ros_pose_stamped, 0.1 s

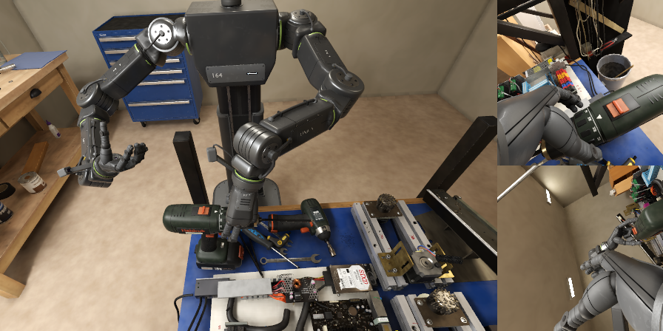R 490 -255 390, -19 37 91, 62 77 -18, 81, tips 13 -11 103, 17 89 104, 3 90 105, -11 90 102, -23 85 87. L 604 -30 231, -34 -31 -89, -94 5 34, 66, tips 13 0 105, 20 -79 106, 5 -79 105, -8 -34 53, -18 -33 49. Camera 906 22 699, -71 0 -71, 4 100 -4
right_pose: {position: {x: 0.4905, y: -0.2548, z: 0.3902}, orientation: {x: -0.148, y: -0.153, z: -0.308, w: 0.927}}
right_gripper: {position: 0.0806}
right_thumb: {thumb_x: 0.0129, thumb_y: -0.0108, thumb_z: 0.1032}
right_index: {index_x: 0.0174, index_y: 0.0888, index_z: 0.1042}
right_middle: {middle_x: 0.0032, middle_y: 0.0896, middle_z: 0.1052}
right_ring: {ring_x: -0.0108, ring_y: 0.0896, ring_z: 0.1025}
right_little: {little_x: -0.0232, little_y: 0.0853, little_z: 0.0872}
left_pose: {position: {x: 0.6039, y: -0.0303, z: 0.2308}, orientation: {x: 0.689, y: -0.685, z: -0.011, w: 0.237}}
left_gripper: {position: 0.0660}
left_thumb: {thumb_x: 0.0128, thumb_y: 0.0000, thumb_z: 0.1047}
left_index: {index_x: 0.0201, index_y: -0.0786, index_z: 0.1055}
left_middle: {middle_x: 0.0054, middle_y: -0.0785, middle_z: 0.1053}
left_ring: {ring_x: -0.0085, ring_y: -0.0338, ring_z: 0.0535}
left_little: {little_x: -0.0178, little_y: -0.0325, little_z: 0.0488}

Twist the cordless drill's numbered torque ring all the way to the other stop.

right_pose: {position: {x: 0.4904, y: -0.2547, z: 0.3903}, orientation: {x: -0.148, y: -0.153, z: -0.308, w: 0.927}}
right_thumb: {thumb_x: 0.0131, thumb_y: -0.0101, thumb_z: 0.1034}
right_index: {index_x: 0.0175, index_y: 0.0886, index_z: 0.1042}
right_middle: {middle_x: 0.0033, middle_y: 0.0898, middle_z: 0.1052}
right_little: {little_x: -0.0235, little_y: 0.0876, little_z: 0.0860}
left_pose: {position: {x: 0.6015, y: -0.0296, z: 0.2304}, orientation: {x: 0.685, y: -0.708, z: 0.073, w: 0.159}}
left_thumb: {thumb_x: 0.0124, thumb_y: 0.0002, thumb_z: 0.1047}
left_index: {index_x: 0.0201, index_y: -0.0788, index_z: 0.1055}
left_middle: {middle_x: 0.0053, middle_y: -0.0793, middle_z: 0.1053}
left_ring: {ring_x: -0.0085, ring_y: -0.0338, ring_z: 0.0553}
left_little: {little_x: -0.0179, little_y: -0.0327, little_z: 0.0502}
